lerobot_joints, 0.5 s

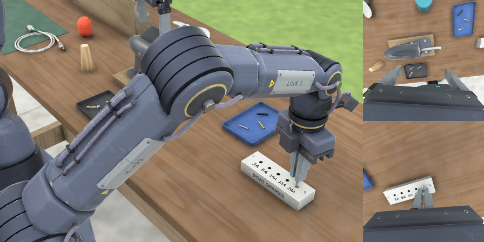R joints -2 41 2 76 -24 67 14, 560 -210 63, 0 0 -100, 0 -100 0, 5. L joints -14 16 1 86 -20 84 17, 448 199 222, 0 0 -100, 0 -100 0, 110. Torso joints 466. Camera 37 -758 744, 36 71 -60, 89 -46 -2
{"right_j1.pos": -2.5, "right_j2.pos": 40.9, "right_j3.pos": 2.3, "right_j4.pos": 75.8, "right_j5.pos": -23.6, "right_j6.pos": 66.9, "right_j7.pos": 14.3, "right_grip.pos": 4, "left_j1.pos": -13.8, "left_j2.pos": 15.8, "left_j3.pos": 0.5, "left_j4.pos": 86.1, "left_j5.pos": -19.7, "left_j6.pos": 83.7, "left_j7.pos": 17.5, "left_grip.pos": 100, "t1.pos": 466.2}

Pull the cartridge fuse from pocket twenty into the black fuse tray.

{"right_j1.pos": -3.2, "right_j2.pos": 39.6, "right_j3.pos": 2.5, "right_j4.pos": 73.7, "right_j5.pos": -23.1, "right_j6.pos": 70.4, "right_j7.pos": 13.8, "right_grip.pos": 5, "left_j1.pos": -13.8, "left_j2.pos": 15.8, "left_j3.pos": 0.5, "left_j4.pos": 86.1, "left_j5.pos": -19.7, "left_j6.pos": 83.7, "left_j7.pos": 17.5, "left_grip.pos": 100, "t1.pos": 466.2}
